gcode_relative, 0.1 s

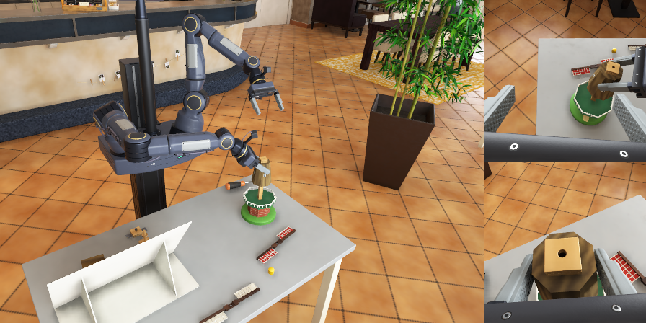R 536 260 247, 25 73 -64, 95 -32 0, 64. L 394 380 421, 77 -5 -64, -7 -100 0, 110. Base. Camera 1480 -535 1018, -69 50 -52, 56 83 5

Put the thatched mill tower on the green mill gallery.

T1 G91 G1 X0.0 Y0.0 Z-6.9 A0.0 B0.0 C0.0 S54.0
